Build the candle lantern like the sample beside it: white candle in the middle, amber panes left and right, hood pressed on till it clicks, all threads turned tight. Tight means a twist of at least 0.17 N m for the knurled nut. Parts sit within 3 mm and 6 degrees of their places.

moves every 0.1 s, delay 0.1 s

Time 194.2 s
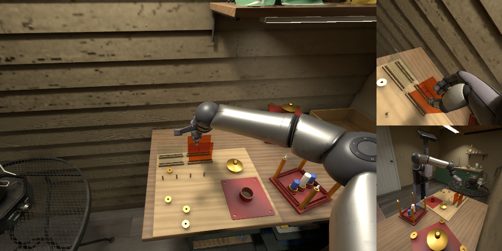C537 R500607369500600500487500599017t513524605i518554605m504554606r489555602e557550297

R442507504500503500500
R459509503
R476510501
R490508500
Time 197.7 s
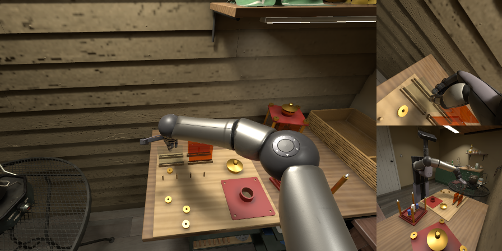C537 R481617370500600500490500600001t512531605i517545605m504545605r489544603e542556301

R499449499e502483493
R499439499t500506498m501499500
R500437499i500497499
R500439499
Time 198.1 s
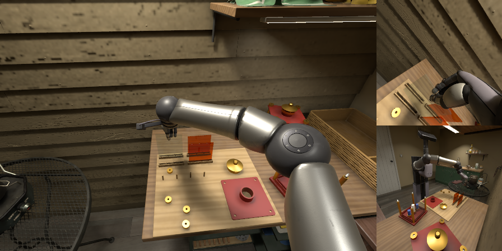C537 R481598370500600500490500600001t513532605i517546606m504545605r489542603e542549298

R499448498
R499462498
R499476499
Re499500500
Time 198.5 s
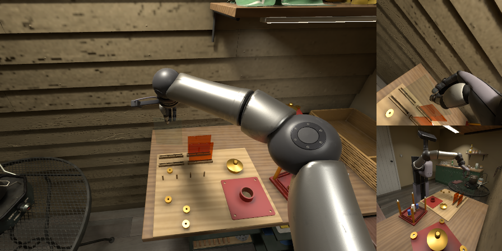C537 R481584370500600500490500600001t513532605i517546606m504545605r489542603e540544296

hold
hold
hold
hold
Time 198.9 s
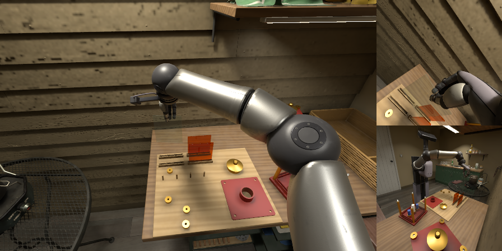C537 R481583370500600500490500600001t513532605i517546606m504545605r489542603e540544296

B500500499
B503498491
B508496475
B515493457
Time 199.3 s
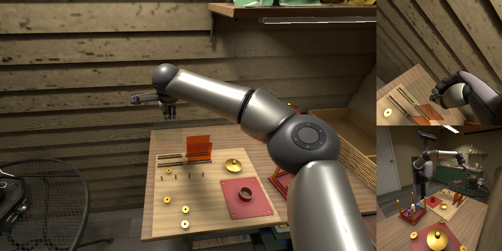C537 R481583370500600500490500600001t513532605i517546606m504545605r489542603e540544297

B519490443
B522488435
B523487431
B522488434
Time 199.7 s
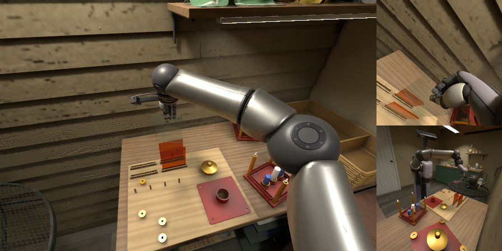C537 R481583370500600500490500600001t513532605i517546606m504545605r489542603e538544296

B519490442
B514492455
B509495471
hold
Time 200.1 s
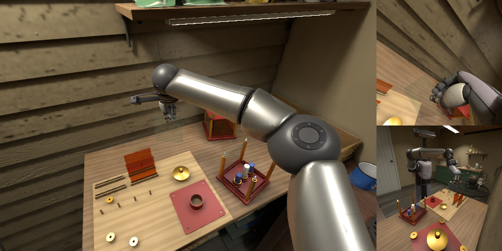C538 R481583370500600500490500600001t513532605i517546606m504545605r489542603e540544296

hold
hold
hold
hold
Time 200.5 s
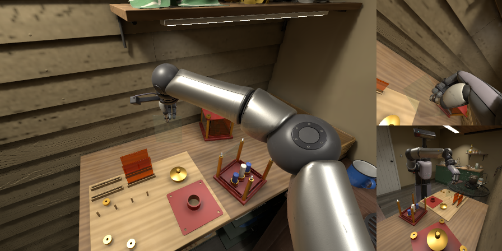C537 R481583370500600500490500600001t513532605i517546606m504545605r489542603e541544297

hold
hold
hold
R504498497500499500500
R512497494500497500500
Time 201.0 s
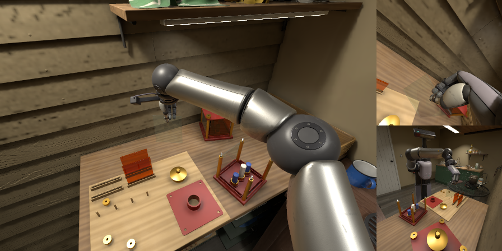C537 R481583370500600500490500600001t513532605i517546606m504545605r489542603e540544296

R525495489500494500500
R537494485500491500500
R549492481500488500500e558498485
R555491478500486500500e564503481
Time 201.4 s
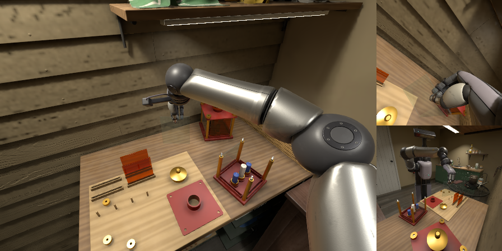C537 R492581366500600500481500598001t513532605i517546606m504545605r489542603e554542293

R559490476501485500500e565507477
R560490476501484500500t500504499r501498499e562511473
R560492476500484500500e557514471
R560492476500485500500e552517469
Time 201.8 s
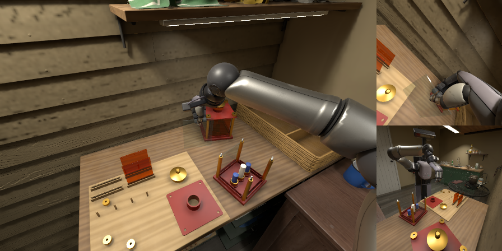C537 R512579358500600501464499593001t513532605i517546606m504545605r490541602e575546285

R559494476500485500500e548520468
R560497476500485500500e543523468
R560499476500484500500
R560499476499484500500
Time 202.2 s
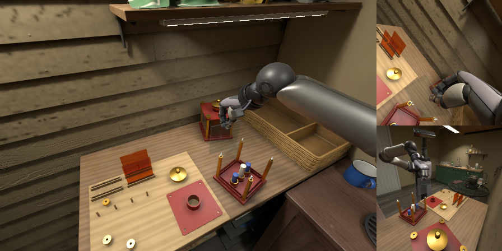C537 R530577351499600502450498587001t513532605i517546606m504544605r490541602e587551276

R560499476500485500500
R558499477500485500500
R551501479500487500500
R542504483500489499500
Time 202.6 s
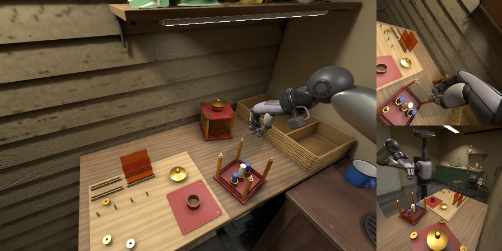C537 R550577343498600502435498576001t513532605i517546606m504544605r490541602e597558265

R527507489500492499500
R514510494
R504509498
R500506499
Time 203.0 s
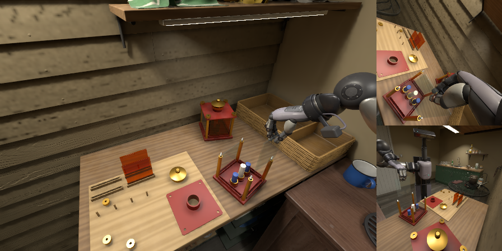C537 R560580340499600502429498570001t513532605i517546606m504544605r490541602e601563259

hold
hold
hold
hold
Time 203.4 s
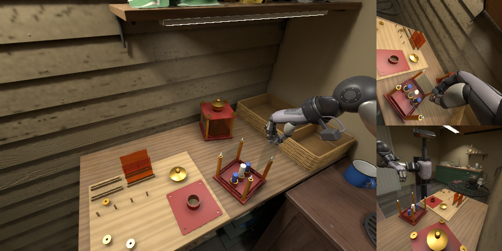C537 R560581340499600502429498570001t513532605i517546606m504544605r490541602e601563259

hold
R498499500
hold
R498500500
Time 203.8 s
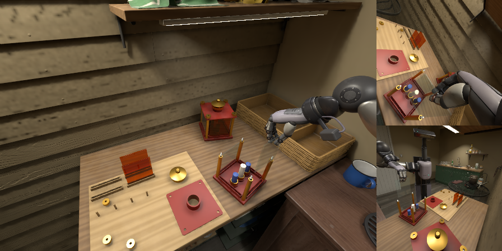C537 R560581340499600502429498570001t513532605i517546606m504544605r490541602e601563259

hold
hold
Rt499505499r499500500
hold
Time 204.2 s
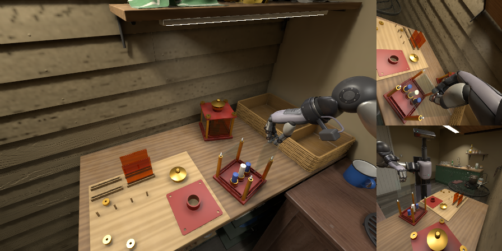C537 R559581340499600502429498570001t513532605i517546606m504544605r490541602e601563259

hold
R498499499500498500500
R498499499501497500500
R497501499501495500500
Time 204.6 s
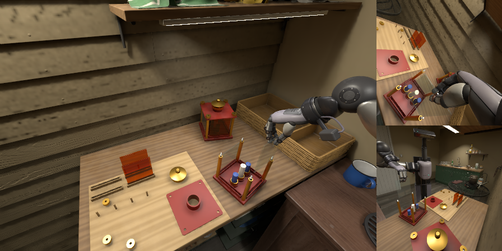C537 R559581340499600502428498569001t513532605i517546606m504545605r489542603e601563259

R497504499501494499500
R498513498501494499500
R498523498
R499533499r501498499
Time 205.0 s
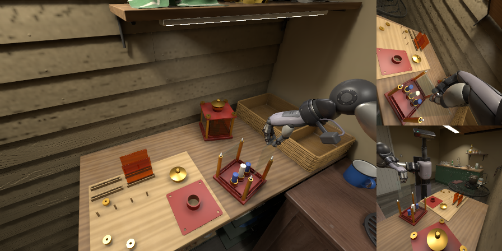C537 R559584340499600503424498565001t513532605i517546606m504545605r489542603e601564259

R499539499
R499542500
R499541499
R498532499
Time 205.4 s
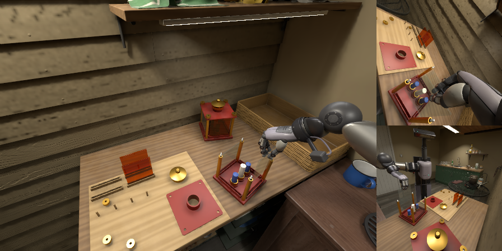C537 R559597340500600503423498564001t513532605i517546606m504545605r489541602e603567257

R498522499
R499512500
R499506500
hold
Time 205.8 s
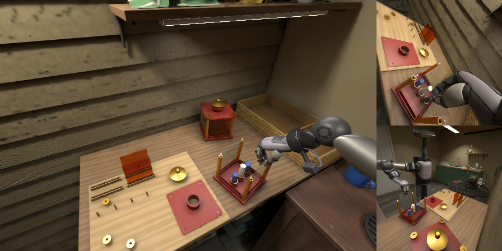C537 R559605340500600503424498564001t513532605i517546606m504545605r489541602e603570256

hold
hold
Rt499505498r500499500
R499501500499499500500
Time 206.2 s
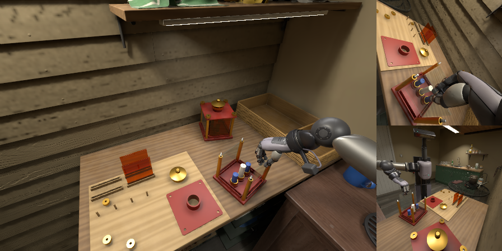C537 R559605340499600503424498564001t513532605i517546606m504545605r489541602e603570256

R499504500499499499500
R500506500498499499500
R500507500498499498500
R500506500
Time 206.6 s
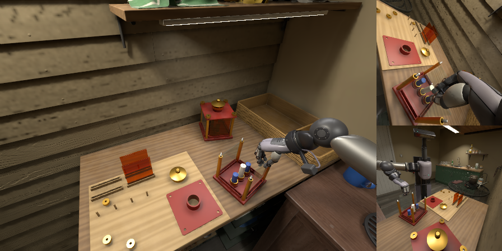C537 R559607340500600501423499563001t513532605i517546606m504545605r489541603e603570257

R499506500
R499506500
R499507499
R499507499
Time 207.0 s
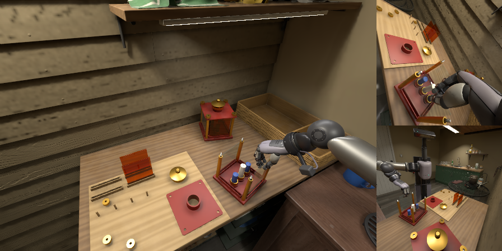C537 R559609340501600501422501563001t513532605i517546606m504545605r489541603e603570257

R499507499
R499506500
R499506500
R499505499
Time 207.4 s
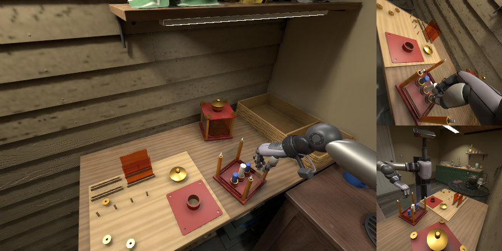C537 R559612340501600501422500563001t513532605i517546606m504545605r489541603e603570257

R499505499500500501500
R500505500
R500506501499500502500
R499499499500500500500
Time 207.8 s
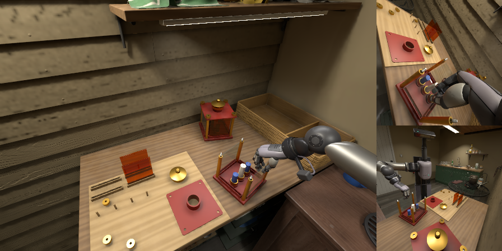C537 R559614340500600501423499563001t512532605i517546606m504545605r489541603e603571257

R498498499
R498497499500500499500
hold
hold
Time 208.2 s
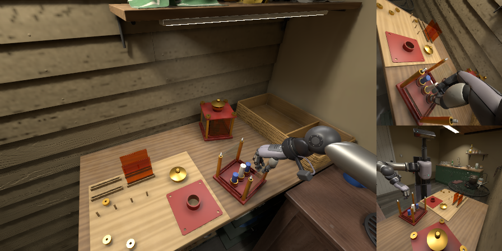C537 R559613340500600500422500563001t512532605i517546606m504545605r489541603e603571257

hold
R499495499499500501500
R499490499
R499485500
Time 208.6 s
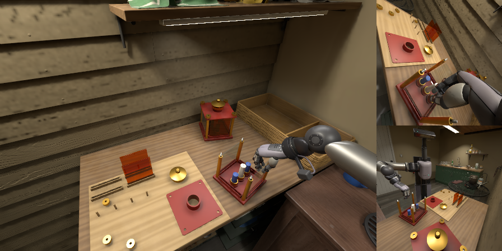C537 R559613339500600500423500563001t512532605i517546606m504545605r489541603e603571257

R499482500
R499481500501500499500
R499482499
hold
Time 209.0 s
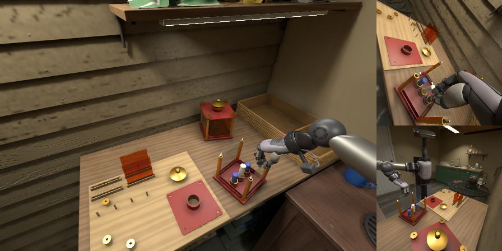C537 R559606340500600500423500563001t512532605i517546606m504545605r489541603e603569257

R499495500
R499499500
hold
hold
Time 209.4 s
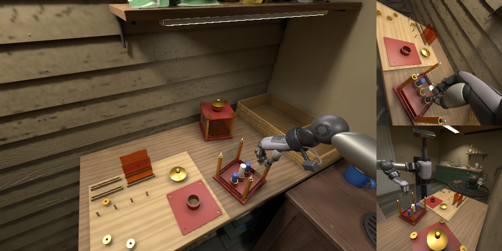C537 R559605340500600500422500563001t512532605i517546606m504545605r489541603e603569257

hold
R499501499
R498503500500501499500
R498505500501501498500
